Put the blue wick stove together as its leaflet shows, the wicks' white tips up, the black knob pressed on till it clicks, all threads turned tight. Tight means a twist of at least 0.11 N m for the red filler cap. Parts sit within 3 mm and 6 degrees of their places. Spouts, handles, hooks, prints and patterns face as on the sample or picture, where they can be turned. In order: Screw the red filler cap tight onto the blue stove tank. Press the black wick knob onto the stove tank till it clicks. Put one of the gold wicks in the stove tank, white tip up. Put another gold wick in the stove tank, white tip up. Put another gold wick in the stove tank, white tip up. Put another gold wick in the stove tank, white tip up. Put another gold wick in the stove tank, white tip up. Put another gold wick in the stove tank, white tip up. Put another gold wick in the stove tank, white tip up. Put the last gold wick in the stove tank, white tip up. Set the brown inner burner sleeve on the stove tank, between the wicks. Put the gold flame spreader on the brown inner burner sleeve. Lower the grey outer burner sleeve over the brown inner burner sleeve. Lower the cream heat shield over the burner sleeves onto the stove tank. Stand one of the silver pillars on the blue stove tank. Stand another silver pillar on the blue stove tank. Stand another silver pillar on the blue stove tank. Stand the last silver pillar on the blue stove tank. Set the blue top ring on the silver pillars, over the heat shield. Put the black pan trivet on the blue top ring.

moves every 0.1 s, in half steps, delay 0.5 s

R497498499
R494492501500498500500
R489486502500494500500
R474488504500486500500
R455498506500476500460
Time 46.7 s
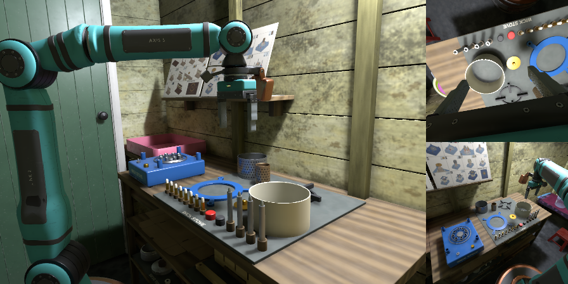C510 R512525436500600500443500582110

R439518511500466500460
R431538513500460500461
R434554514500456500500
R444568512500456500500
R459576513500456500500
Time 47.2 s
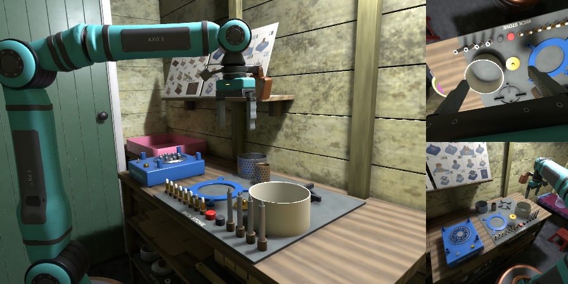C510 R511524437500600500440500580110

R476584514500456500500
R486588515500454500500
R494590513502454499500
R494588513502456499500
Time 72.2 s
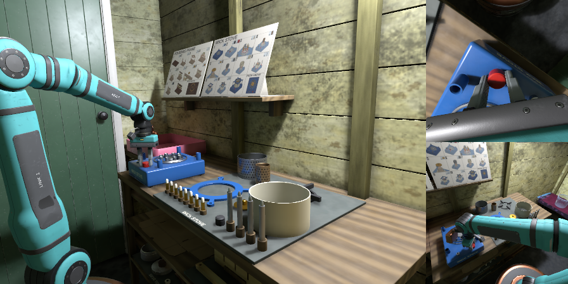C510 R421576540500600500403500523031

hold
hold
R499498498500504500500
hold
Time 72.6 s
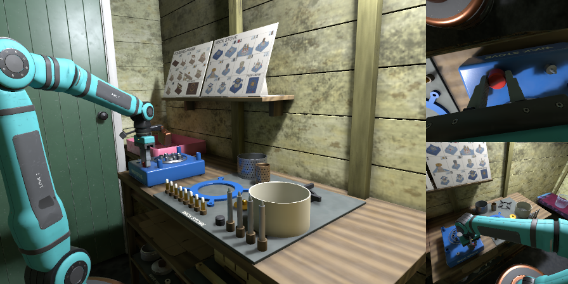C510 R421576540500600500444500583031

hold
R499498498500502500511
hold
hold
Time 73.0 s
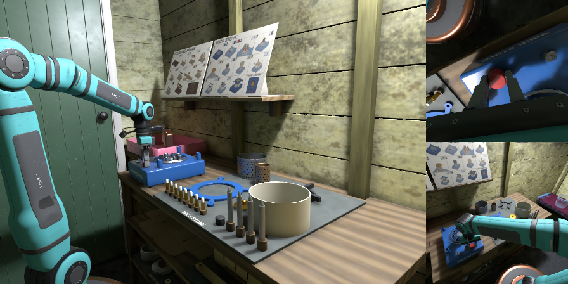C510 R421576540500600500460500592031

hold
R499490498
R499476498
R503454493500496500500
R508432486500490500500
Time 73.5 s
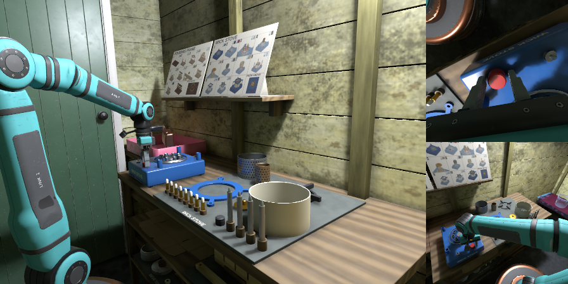C510 R421576540500600500461500592042

R521424469500480500504
R538430443500472500500
R558452417500464500500
R573478399500460500500
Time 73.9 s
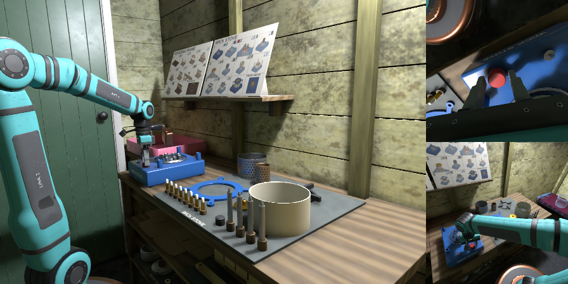C510 R421573540500600500461500592042

R578498389500456500500
R580512385499456498500
R580518385499456498500
R580524385499456498500
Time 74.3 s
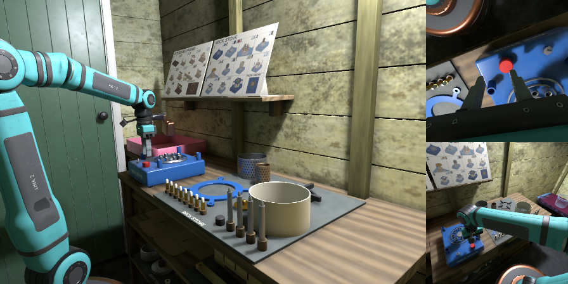C510 R427561532500600500448500585046

R580524385499456498500
R580524385499454498500
R580524385499454498500
R580524385499456498500
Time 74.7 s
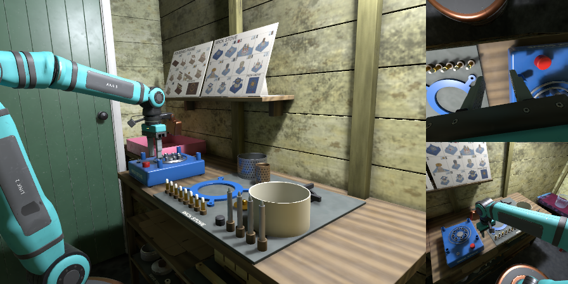C510 R439562516500600500430499571046

R582524384499456498500
R582524384499456498500
R582526384497456499500
R583526385497456499500
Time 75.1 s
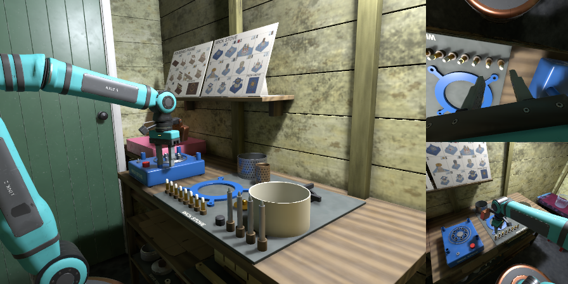C510 R452566497500600501414499550046

R583526385499456498500
R584526387499454498500
R584528387499454498500
R585530389496456498500
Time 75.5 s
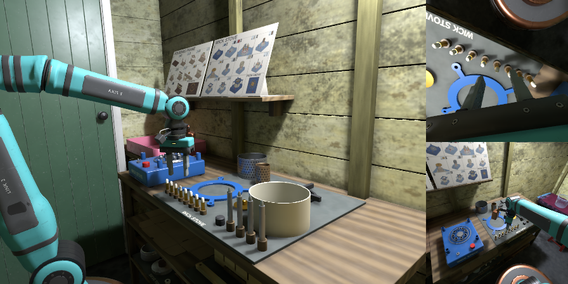C510 R468571475499600501403499523046

R583534393497460499500
R578536400497468499500
R565538417497478499500
R545536443
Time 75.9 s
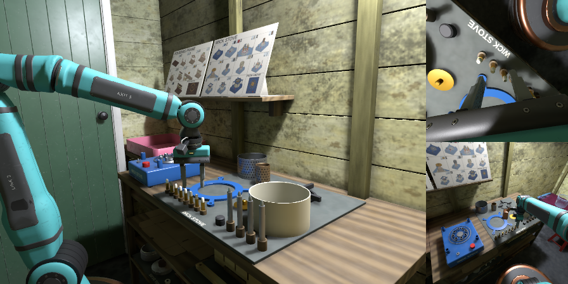C510 R480574458500600501400500500046

R524526470
R509514488499498498500
hold
hold
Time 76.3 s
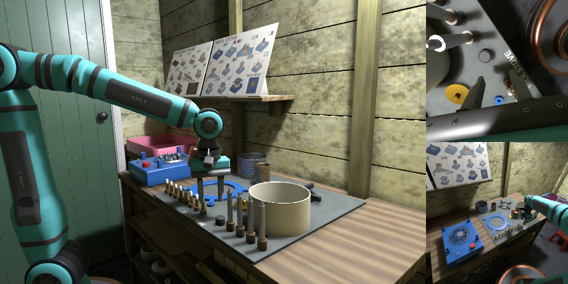C510 R494580440499600501403500478046

hold
hold
hold
R498498501
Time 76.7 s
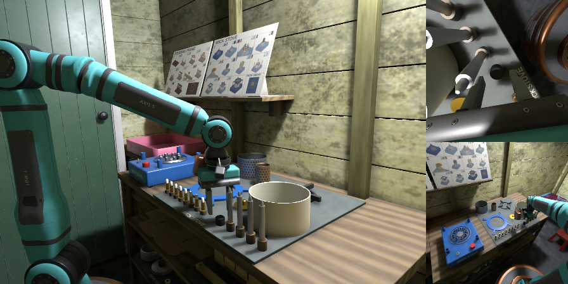C510 R499585435500600500403500474046

R497498502
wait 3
R500504500
R500510500
R500524500
R498534501
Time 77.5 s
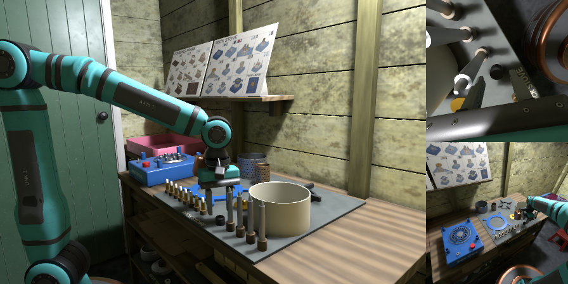C510 R499585435500600500403500474046

R497534499
R497526499
hold
R498504501
hold
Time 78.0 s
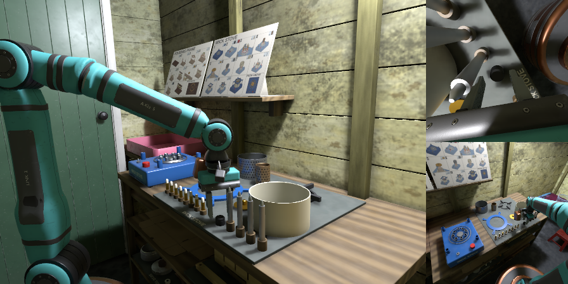C510 R499587435500600500403500474046

R498498501500500500460
R497498499500500500460
R497498499500500500462
hold
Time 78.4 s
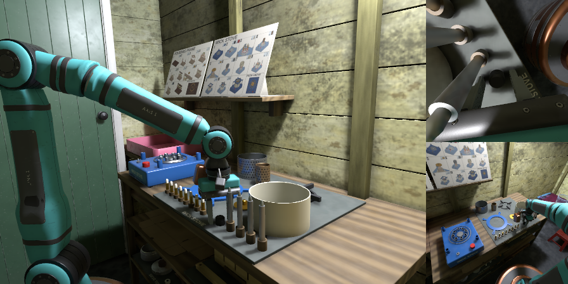C510 R499592435500600500403500474046

hold
hold
hold
hold
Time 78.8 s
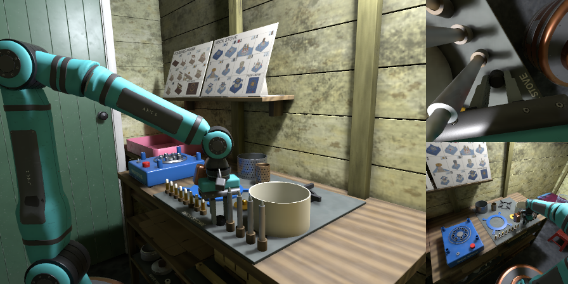C510 R499592435500600500403500474026

R498496501
R498486501
R497468502
R489442513
R477420528
R459412552
R442416574
R431432592
R423446602
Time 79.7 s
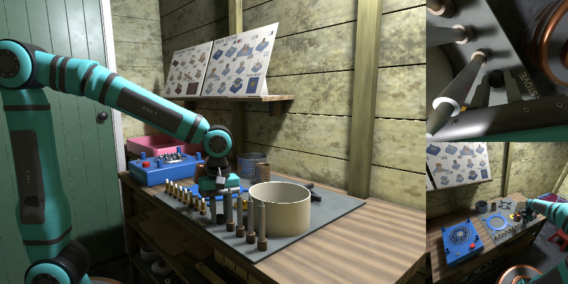C510 R499590435500600500403500474026

R420462608
R418470609
R416476610
R416480610
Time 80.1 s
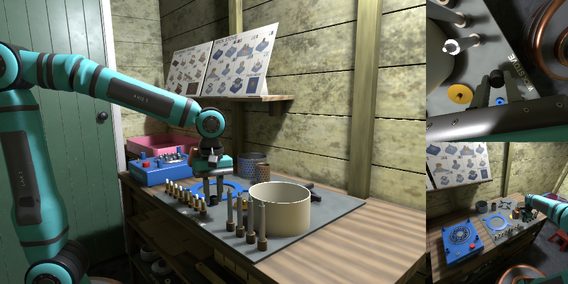C510 R492575444500600499403500474026

R416482610
R416484610
R416484610
R416486613
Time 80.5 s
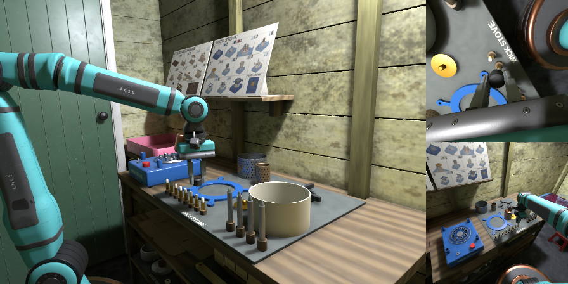C510 R479569463501600499403500474026

R416486613
R416488613
R416490610
R416490610
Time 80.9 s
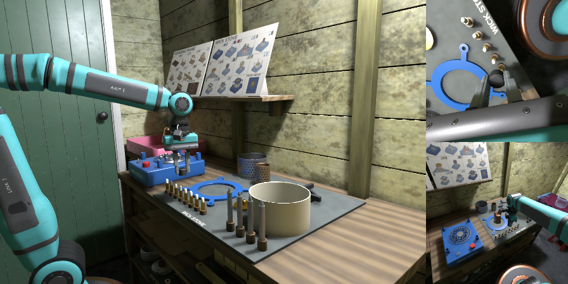C510 R465566482501600499403500474026

R415492611
R416492613
R416494613
R416496613
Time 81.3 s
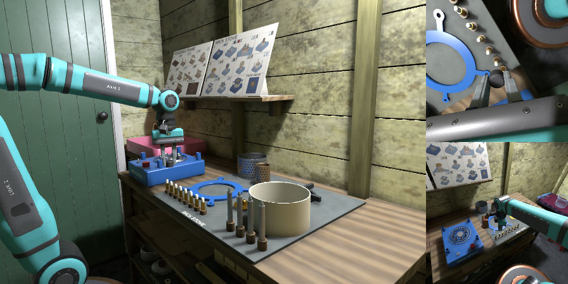C510 R453564498501600499403501474026

R416498613
R416500613
R416502613
R417506612
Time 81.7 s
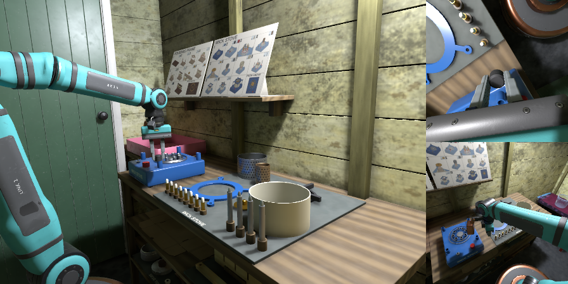C510 R437562520501600499403501474026

R422512604
R430520593
R448526568
R465526544
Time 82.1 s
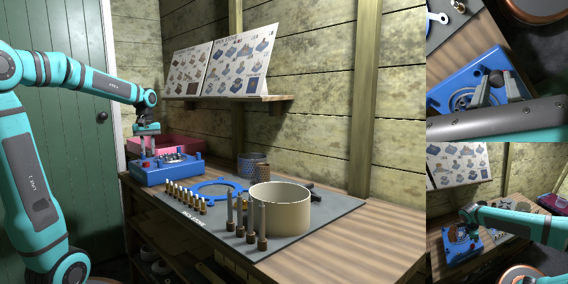C510 R423562539501600499403501474026

R484518521
hold
hold
hold
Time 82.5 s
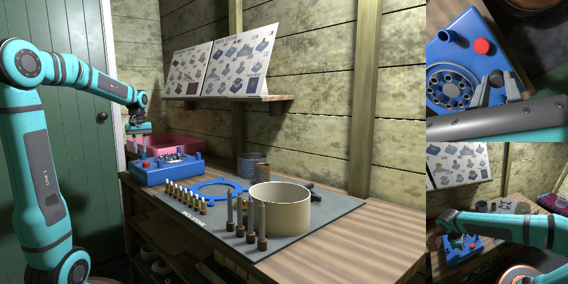C510 R411564556501600499403500474026

hold
R499498498
hold
R500498496
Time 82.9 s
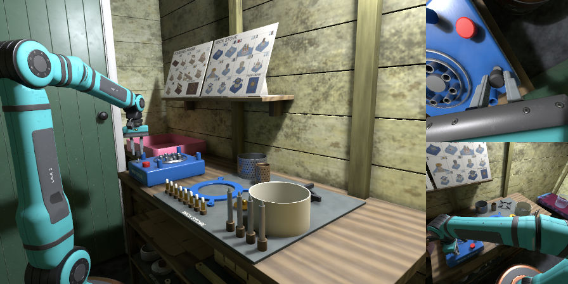C510 R408568560500600500403500474026

hold
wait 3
R499502498
R499508498
R501518497
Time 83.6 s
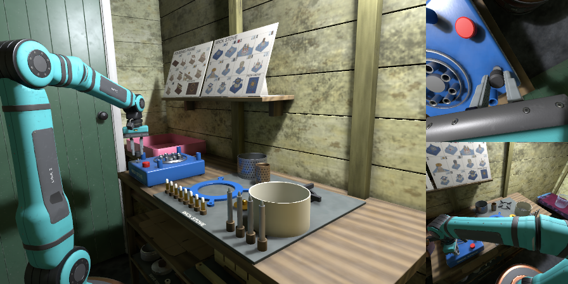C510 R408568560500600500403500474026

R501526497
R501526497
R499520498
R499518498
R499516498
R501516497
